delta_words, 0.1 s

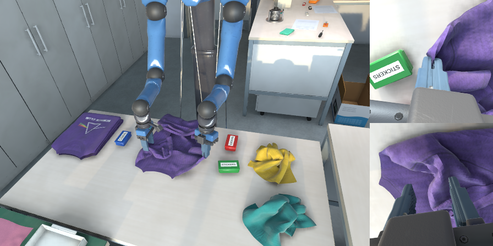R -252 835 878, -1 100 -5, 31 5 95, 49. L 30 806 767, -6 98 -16, -78 6 62, 2. Base. Camera 1713, -5 63 78, 100 8 0

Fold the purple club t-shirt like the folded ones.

R right 4 near 2 ccw 1 L right 0 tipaway 0 close 2 B500500500
